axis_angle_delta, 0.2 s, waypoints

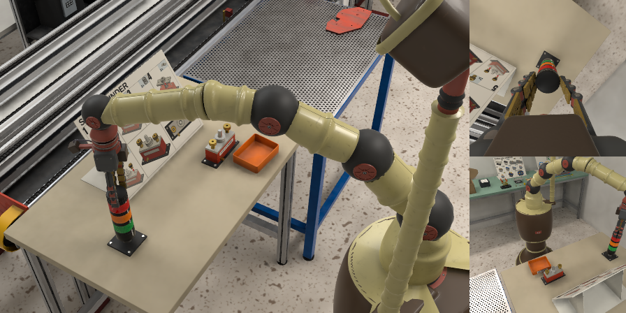R 683 436 211, 1 1 -100, -74 68 0, 53. Base. Camera -318 938 1383, 52 -49 -70, -69 -72 -2

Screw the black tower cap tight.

position: -0.1 -0.1 -0.1; rotation: -0.20 0.18 -0.96 0.7; gripper: 6.9
base: 0.0 0.1 0.0
